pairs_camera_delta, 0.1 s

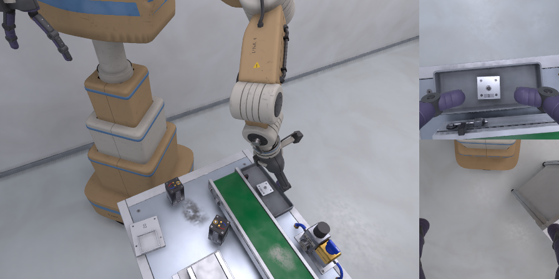R -403 -215 623, -4 65 75, 96 24 -16, 126, tips 0 -74 146, 0 74 147. L 168 93 700, 27 52 81, 43 69 -58, 48, tips 0 33 131, 0 -31 131. Camera 1461, 4 -66 -75

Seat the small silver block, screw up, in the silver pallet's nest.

R: position x=+0 y=+0 z=+0 | L: position x=+0 y=+4 z=+4 grip=+1 thumb thumb_x=+0 thumb_y=+0 thumb_z=+0 index index_x=+0 index_y=-1 index_z=+0
